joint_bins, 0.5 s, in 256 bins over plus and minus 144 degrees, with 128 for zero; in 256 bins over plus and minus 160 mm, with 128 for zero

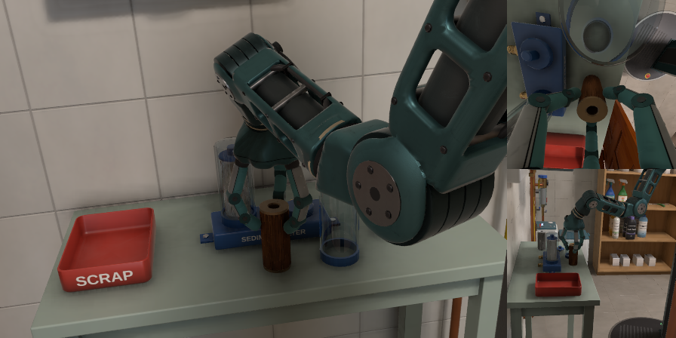R joints -40 19 89 -28 -79 -135, 458 249 82, 0 0 -100, -99 12 0, 40, tips 0 -28 152, 25 15 153, -24 14 152. Torso joints 746. Camera -214 147 454, 90 17 -40, 15 -99 -7

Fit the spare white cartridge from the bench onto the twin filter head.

129 130 136 129 120 122 111 128 117 128 136 132 128 120 133 128 128
